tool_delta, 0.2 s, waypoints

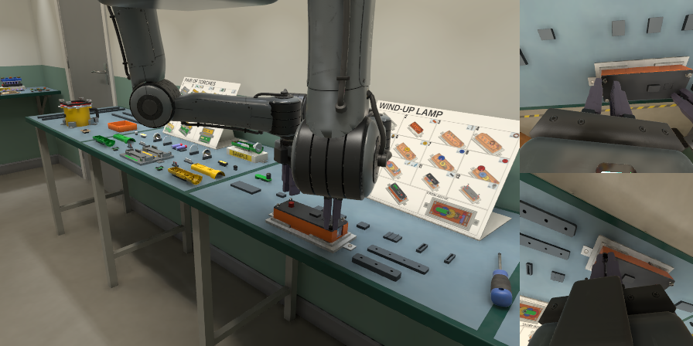R 161 386 752, 0 100 0, -99 0 17, 8. L 83 363 897, 0 100 0, 51 0 -86, 19. Base. Camera 1245, 0 34 94, 100 0 0

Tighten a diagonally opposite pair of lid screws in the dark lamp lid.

R500500500500500500492 L500499502
